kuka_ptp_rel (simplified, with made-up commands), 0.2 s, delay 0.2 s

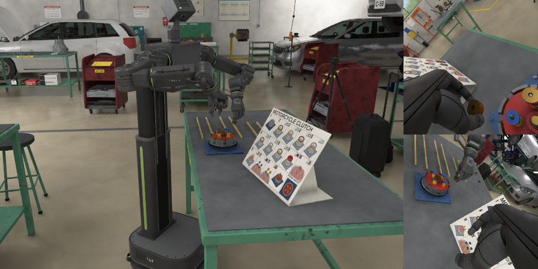R joints 73 75 -70 104 116 -73 -55, 456 -301 1135, -1 0 -100, 17 99 0, 21, tips 13 16 104, 13 62 105, 5 36 62, -9 33 56, -18 33 49. L joints 58 47 -83 129 48 -56 25, 386 36 1007, 0 1 -100, -50 87 1, 11, tips 13 -23 104, 13 -54 105, 6 -38 53, -9 -36 47, -18 -35 43. Torso joints 853. Base. Camera 1114 -1548 1504, -48 82 -31, 86 50 0

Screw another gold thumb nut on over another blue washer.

R: PTP_REL {A1 -0.05, A2 0.00, A3 0.00, A4 -0.22, A5 0.09, A6 -0.06, A7 -0.23}
L: PTP_REL {A1 0.05, A2 -0.21, A3 -0.01, A4 -0.13, A5 0.00, A6 -0.11, A7 0.05}
L: GRIP(0.0)
SET_base({forward -22.6, left 37.7, turn_left -3.71})
